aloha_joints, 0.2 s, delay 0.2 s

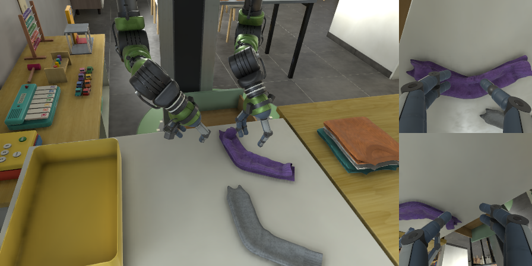R joints -15 11 95 42 -88 148, 490 -1 875, -34 19 -92, -49 -87 0, 51, tips 0 -34 146, 12 33 147, -12 33 147. L joints -14 -13 117 -33 -73 -128, 459 195 839, 9 1 -100, 80 59 7, 54, tips 0 36 146, 12 -35 147, -12 -35 147. Torso joints 644. Base. Camera 1128 -34 1416, -76 7 -64, 5 100 4
[-0.238, -0.223, 2.041, -0.570, -1.268, -2.232, 0.43, 0.000, 0.036, 0.146, 0.012, -0.035, 0.147, -0.012, -0.035, 0.147, -0.260, 0.197, 1.661, 0.725, -1.532, 2.584, 0.40, 0.000, -0.034, 0.146, 0.012, 0.033, 0.147, -0.012, 0.033, 0.147, 0.644, 0.000, 0.000, 0.000]

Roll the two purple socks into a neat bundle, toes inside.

[-0.513, -0.370, 2.136, -0.616, -1.248, -2.202, 0.43, 0.000, 0.036, 0.146, 0.012, -0.034, 0.147, -0.012, -0.035, 0.147, -0.112, 0.399, 1.317, 0.934, -1.629, 2.583, 0.40, 0.000, -0.034, 0.146, 0.012, 0.033, 0.147, -0.012, 0.033, 0.147, 0.644, 0.000, 0.000, 0.000]
